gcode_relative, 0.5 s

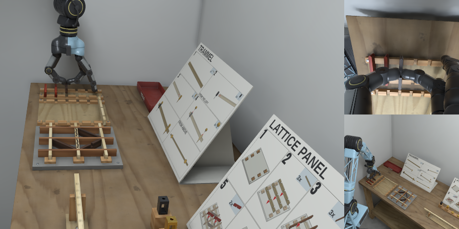R 616 92 27, -1 0 -100, 96 -29 -1, 0, tips 0 -14 158, 30 95 176, 0 9 160, -30 95 176. Camera 115 -1386 569, 51 78 -38, 86 -50 11

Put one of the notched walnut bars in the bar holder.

G91 G1 X-0.6 Y0.2 Z-11.4 A0.5 B0.6 C0.0 S0.3
